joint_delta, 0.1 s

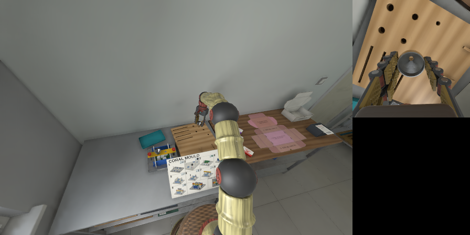R joints 8 44 20 57 0 59 41, 786 -104 1040, 1 0 -100, -75 -66 -1, 47. Torso joints 338. Base. Camera 64 181 1834, 71 -7 -70, -10 -99 0

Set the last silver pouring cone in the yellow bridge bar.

R459431537577500460566490 B500500500
